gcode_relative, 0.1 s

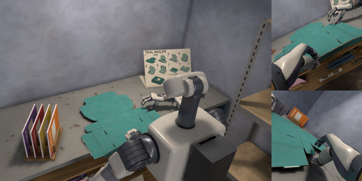R 660 -277 879, 27 63 -73, 28 67 68, 49, tips 15 15 125, 24 78 125, 6 79 125, -10 41 66, -22 39 59. L 410 -40 860, 13 -32 -94, -98 7 -16, 0, tips 15 -41 124, 24 -53 125, 7 -53 124, -10 -45 59, -21 -41 52. Base. Camera -474 625 1923, 69 -49 -54, -53 -84 8

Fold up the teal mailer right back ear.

T1 G91 G1 X2.5 Y8.5 Z-0.4 A0.0 B0.0 C0.0 S49.2
